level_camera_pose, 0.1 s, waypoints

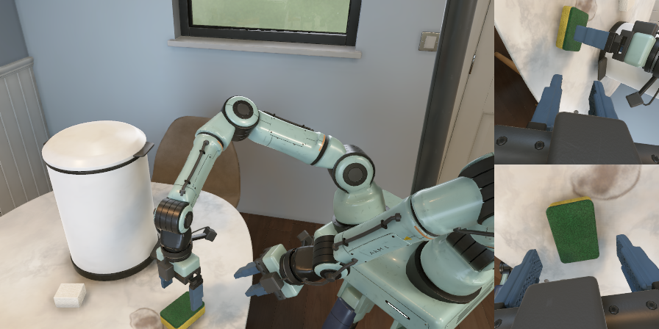R -149 737 681, 0 100 0, -76 0 65, 94. L 6 649 631, -68 64 35, -54 -76 36, 36. Camera 1570, 0 49 87, 100 -1 0
R463684420500600500424500565094 L501662408432564535446424536036

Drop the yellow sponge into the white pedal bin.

R462697419500600500424500565094 L501662407433565536446424536036
